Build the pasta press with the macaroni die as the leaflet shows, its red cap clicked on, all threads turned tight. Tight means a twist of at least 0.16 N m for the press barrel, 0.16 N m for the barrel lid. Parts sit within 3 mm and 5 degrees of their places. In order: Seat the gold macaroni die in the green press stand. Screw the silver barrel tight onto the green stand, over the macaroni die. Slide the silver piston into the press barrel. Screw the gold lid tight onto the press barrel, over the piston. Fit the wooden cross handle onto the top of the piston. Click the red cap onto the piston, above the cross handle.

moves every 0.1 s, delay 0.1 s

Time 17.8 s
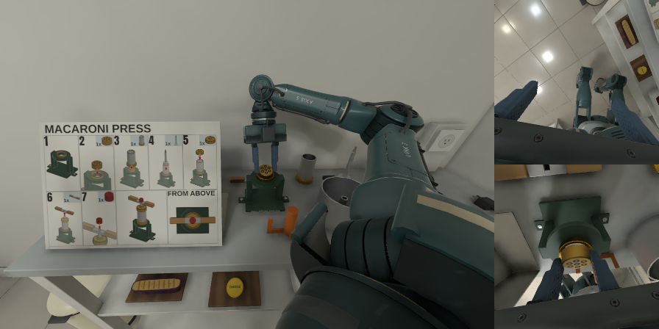C532 R510565349507594467598499518041e574528338 L399520233500600499570501571110e407486162 E455532

R499491499498513503500
R499497499495525505500
R500501500493531506500
R500501500490532506500
R499501500488531505500
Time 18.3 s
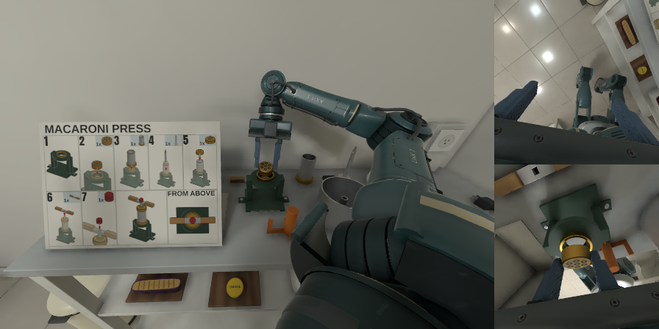C532 R509562349489592462599506484041e579533335 L399520233500600499570501571110e407486162 E455532

R499500500486529505500
R500500500487524504500
R500500500490518502500
R500500500494510501500
hold
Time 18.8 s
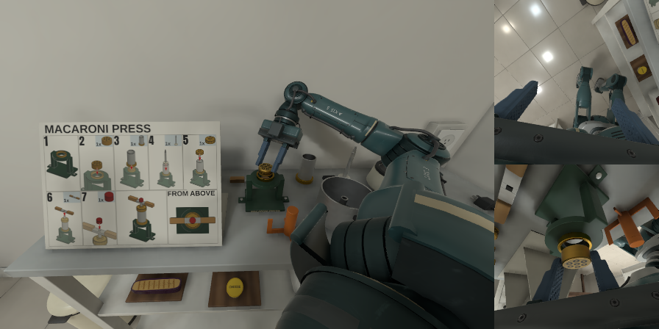C532 R509563349461580455578503438041e587542329 L399520233500600499570501571110e407486162 E455532

hold
hold
R500501501
R500503501500500499500
R500504500499500499500
R500505500
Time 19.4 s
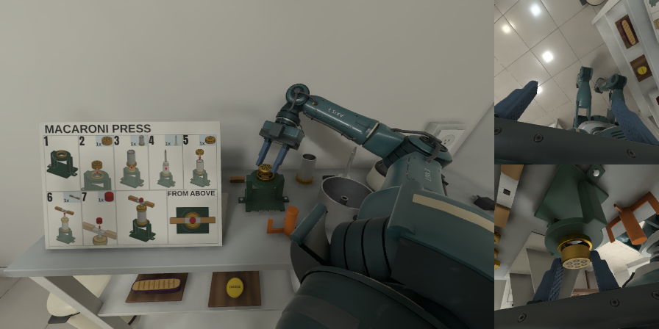C532 R509563349460579454576502435041e588542329 L399520233500600499570501571110e407486162 E455532

R500505500
R500505500
R500504500
hold
R500500500
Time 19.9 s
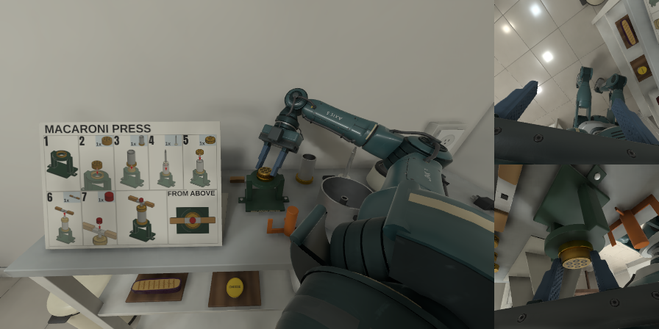C532 R509566349460579454576501436041e588543329 L399520233500600499570501571110e407486162 E455532

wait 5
R501500500500500500513
hold
hold
hold
R501498501501499500515
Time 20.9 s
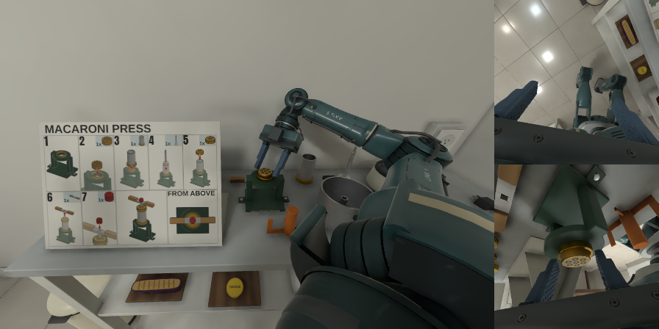C532 R509566349460579454576501436054e588543329 L399520233500600499570501571110e407486162 E455532

R506492504504497499500
R512487508508495498500
R522489514513491497500
R532493520517487496500
R539497526519485494500
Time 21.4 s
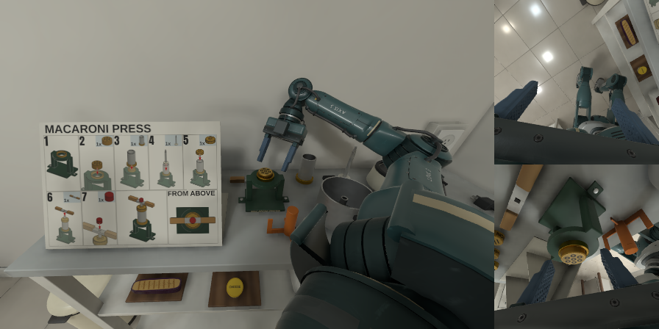C532 R515562353466585461582506443069e588542329 L399520233500600499570501571110e407486162 E455532

R540499527518484493500
R530500520512488494500e503498497 Le500500500
R519501512507493496500e504494496 Le500500500
R513502508506495496500e504495497
R512501508505495497500e503495497 Le500500500
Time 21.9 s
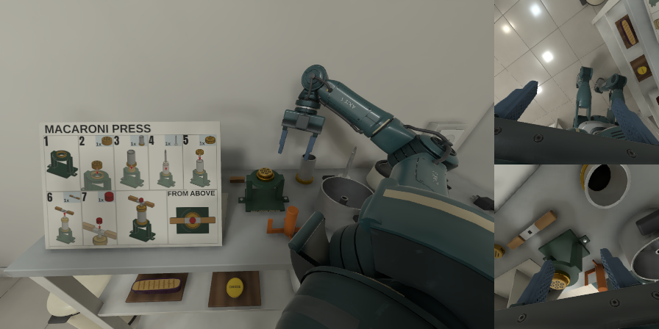C532 R531561364481596478593511465069e589541327 L399520233500600499570501571110e407486162 E455532

R512500509505495497500e502495497
R513501508505495497500e502497497
R512500508505495497500e503497496 Le500500500
R519502512508492495500e503497495
R528504519511488492500e505498493
